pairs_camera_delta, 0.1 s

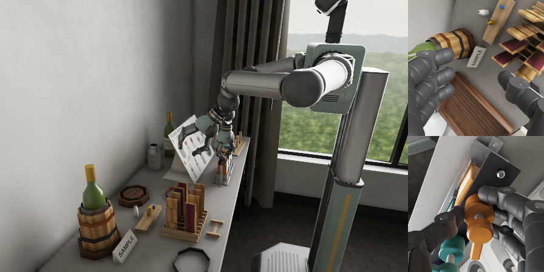R 110 104 1414, -4 93 36, -94 9 -33, 27, tips 0 -20 144, 23 12 144, 0 25 147, -23 14 145. L -59 45 998, -64 73 25, 76 56 33, 48, tips 0 34 145, 23 -32 147, 0 -32 147, -23 -32 147. Base. Camera 1533, 3 -93 -36

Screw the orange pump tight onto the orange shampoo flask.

R: position x=-1 y=+1 z=+0 rotation rx=-0.8 ry=+25.7 rz=+9.8 grip=-15 thumb thumb_x=+0 thumb_y=+5 thumb_z=-1 index index_x=+0 index_y=+0 index_z=+0 middle middle_x=+0 middle_y=-7 middle_z=-1 ring ring_x=+0 ring_y=-1 ring_z=-1 | L: position x=+0 y=+0 z=+0 grip=-1 thumb thumb_x=+0 thumb_y=+0 thumb_z=+0 middle middle_x=+0 middle_y=+0 middle_z=+0 ring ring_x=+0 ring_y=+0 ring_z=+0 | base forward=+0 left=+0 turn_left=+0.0
